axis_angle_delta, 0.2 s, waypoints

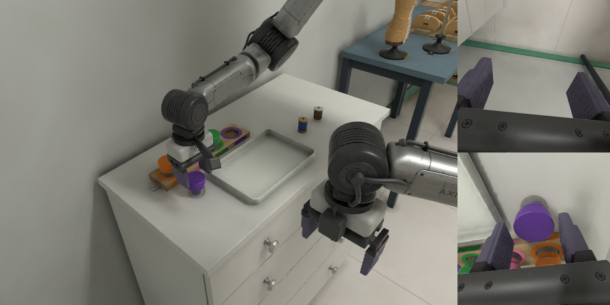R 429 -396 62, 0 0 -100, 100 -3 0, 58. L 448 -16 141, 0 0 -100, 0 100 0, 94. Base. Camera 823 136 618, -55 -57 -61, -69 72 -5

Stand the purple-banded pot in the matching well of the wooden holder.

right position: 0.0 0.1 -1.2; rotation: -0.53 -0.30 -0.79 0.1
left position: 0.0 0.0 0.0
base: 0.0 0.0 0.0
